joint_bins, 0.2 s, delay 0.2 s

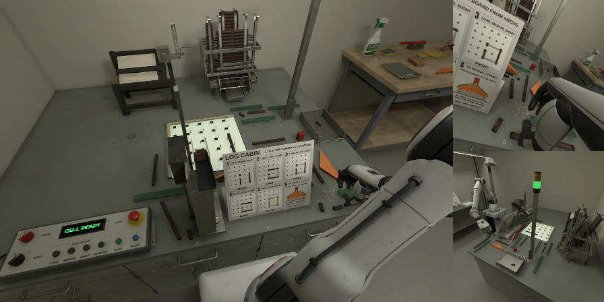R joints 70 29 116 55 47 -123, 375 -416 894, 7 14 -99, 98 -21 4, 12, tips 25 43 155, 25 91 157, 9 62 105, -14 57 94, -30 56 84. Torso joints 575. Base. Head -12 47. Camera 18 139 1642, 67 -14 -73, -21 -98 0

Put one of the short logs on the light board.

128 128 128 128 128 128 22 128 128 128 128 128 128 128 128 128 128 128 128 128 128 128 128 127 135 128 128 128
